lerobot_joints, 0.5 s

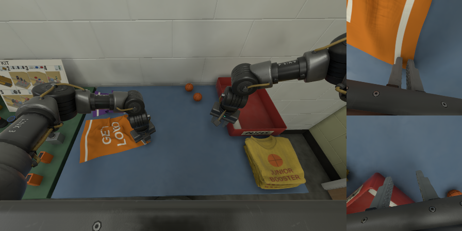R joints 95 29 -123 108 -58 -11 13, 502 -223 923, 12 0 -99, 44 90 6, 46. L joints 70 20 -104 93 -71 -20 18, 458 145 814, 1 1 -100, 58 -81 0, 10. Torso joints 824. Base. Head 0 54. Camera 122 0 1510, 58 0 -81, 0 -100 0
{"right_j1.pos": 95.5, "right_j2.pos": 28.6, "right_j3.pos": -122.6, "right_j4.pos": 108.2, "right_j5.pos": -58.1, "right_j6.pos": -11.2, "right_j7.pos": 12.8, "right_grip.pos": 42, "left_j1.pos": 70.3, "left_j2.pos": 19.6, "left_j3.pos": -103.8, "left_j4.pos": 93.1, "left_j5.pos": -70.6, "left_j6.pos": -19.9, "left_j7.pos": 18.2, "left_grip.pos": 9, "t1.pos": 823.9, "forward.pos": 0.0, "left.pos": 0.0, "turn_left.pos": 0.0, "pan.pos": -0.1, "tilt.pos": 54.4}

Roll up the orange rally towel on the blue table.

{"right_j1.pos": 95.6, "right_j2.pos": 25.5, "right_j3.pos": -124.1, "right_j4.pos": 109.8, "right_j5.pos": -57.2, "right_j6.pos": -11.8, "right_j7.pos": -5.6, "right_grip.pos": 42, "left_j1.pos": 69.6, "left_j2.pos": 12.9, "left_j3.pos": -102.5, "left_j4.pos": 88.0, "left_j5.pos": -72.2, "left_j6.pos": -19.6, "left_j7.pos": 26.5, "left_grip.pos": 9, "t1.pos": 822.5, "forward.pos": -0.2, "left.pos": 0.0, "turn_left.pos": 0.0, "pan.pos": -0.1, "tilt.pos": 54.4}
